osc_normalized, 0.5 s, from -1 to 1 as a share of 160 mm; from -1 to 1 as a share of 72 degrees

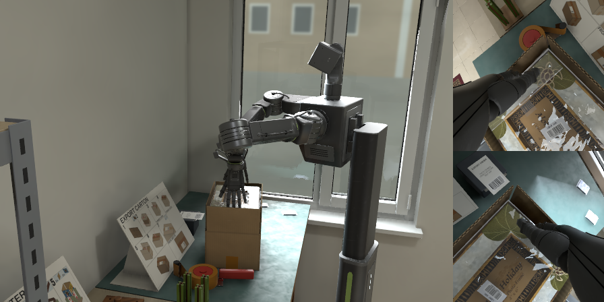R 399 134 1099, -29 55 -78, 33 -71 -62, 30, tips 58 74 73, 27 112 90, 5 120 94, -18 114 90, -39 96 78. L 350 231 1095, 26 -58 -78, 36 -69 63, 30, tips 58 -74 73, 27 -113 89, 5 -120 94, -18 -114 90, -39 -95 78. Base. Camera -470 1651 1714, 50 -83 -26, -85 -52 2

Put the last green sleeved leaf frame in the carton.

[-0.003, -0.001, -0.415, 0.000, 0.000, 0.000, 0.62, 0.000, 0.000, 0.000, 0.000, 0.000, 0.000, 0.000, 0.000, 0.000, 0.000, 0.000, 0.000, 0.000, 0.000, 0.000, -0.003, 0.001, -0.410, 0.000, 0.000, 0.000, 0.63, 0.000, 0.000, 0.000, 0.000, 0.000, 0.000, 0.000, 0.000, 0.000, 0.000, 0.000, 0.000, 0.000, 0.000, 0.000, 0.000, 0.000, 0.000]
